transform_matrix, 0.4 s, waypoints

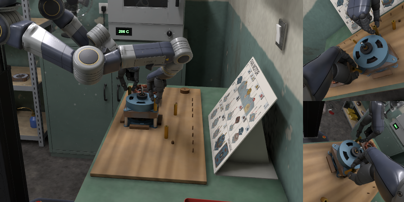R 548 -51 129, 0 0 -100, -65 76 0, 4, tips 16 34 124, 16 61 124, 7 45 63, -10 42 57, -22 42 51. L 435 54 129, 0 0 -100, -98 -19 0, 4, tips 14 -33 124, 17 -60 126, 7 -44 65, -9 -41 58, -22 -40 52. Base. Camera 659 -1272 643, -9 92 -39, 99 11 2
right matrix: -0.757 -0.654 -0.001 0.548 -0.654 0.757 -0.002 -0.051 0.002 0.000 -1.000 0.129; gripper: 0.004; thumb: 0.016 0.034 0.124; index: 0.016 0.061 0.124; middle: 0.007 0.045 0.063; ring: -0.010 0.042 0.057; little: -0.022 0.042 0.051
left matrix: 0.192 -0.981 0.005 0.435 -0.981 -0.192 -0.001 0.054 0.002 -0.005 -1.000 0.129; gripper: 0.004; thumb: 0.014 -0.033 0.124; index: 0.017 -0.060 0.126; middle: 0.007 -0.044 0.065; ring: -0.009 -0.041 0.058; little: -0.022 -0.040 0.052
base: 0.000 0.000 0.000

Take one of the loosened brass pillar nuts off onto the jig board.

right matrix: -1.000 0.008 -0.006 0.548 0.008 1.000 -0.005 -0.051 0.006 -0.005 -1.000 0.128; gripper: 0.003; thumb: 0.015 0.035 0.124; ring: -0.010 0.042 0.056; little: -0.021 0.041 0.052
left matrix: -0.509 -0.861 -0.004 0.435 -0.861 0.509 0.007 0.054 -0.004 0.007 -1.000 0.129; gripper: 0.009; thumb: 0.015 -0.030 0.124; index: 0.016 -0.063 0.126; middle: 0.007 -0.044 0.067; ring: -0.009 -0.039 0.061; little: -0.022 -0.040 0.055
